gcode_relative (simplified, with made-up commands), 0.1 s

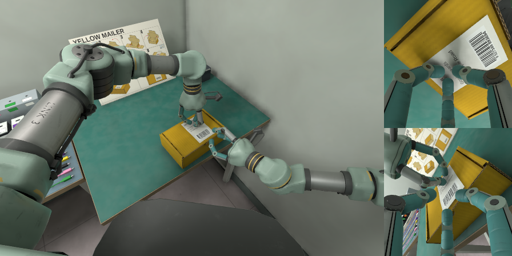R 507 -27 899, 67 70 -24, -17 -18 -97, 31, tips 0 -28 146, 20 9 146, -19 9 146. L 582 64 885, -5 -3 -100, -78 -62 6, 13, tips 0 15 144, 12 -7 143, -12 -7 143. Base. Head 7 50. Camera 102 9 1423, 64 8 -77, 13 -99 0

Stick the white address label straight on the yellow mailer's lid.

T1 G91 G1 X5.7 Y-11.4 Z4.2 A0.0 B0.0 C0.0 S45.6
T1 M100 (index) -1.1 0.6 -0.1
T2 G91 G1 X-0.8 Y-1.1 Z-0.3 A-0.1 B-0.3 C0.0 S3.7
T2 M100 (thumb) 0.0 -2.6 -1.5
T2 M100 (index) -2.5 1.2 -1.7
T2 M100 (middle) 2.2 1.3 -1.8
